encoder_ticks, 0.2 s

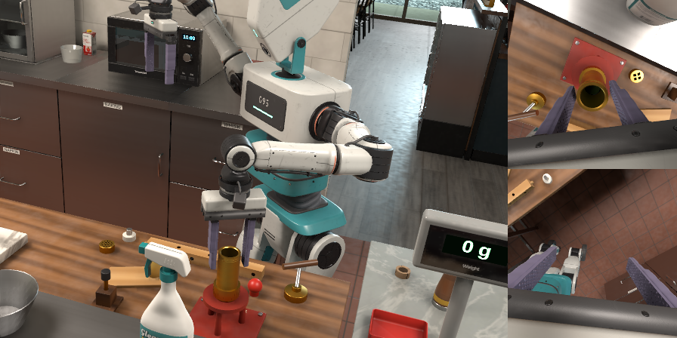R joints -20 139 53 96 139 -103 43, 365 -247 404, 0 0 -100, 0 -100 0, 128. L joints 109 60 -104 82 -81 94 -87, 499 410 178, 0 0 -100, 95 -31 0, 61. Torso joints 394. Camera 1078 1268 885, -53 -73 -42, -83 55 9
1822,3626,2651,3139,3625,882,2537,128,3292,2730,868,2982,1125,3123,1060,61,394

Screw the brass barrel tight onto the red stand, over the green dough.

1822,3626,2651,3139,3625,882,2537,128,3290,2730,871,2981,1124,3125,1367,62,394
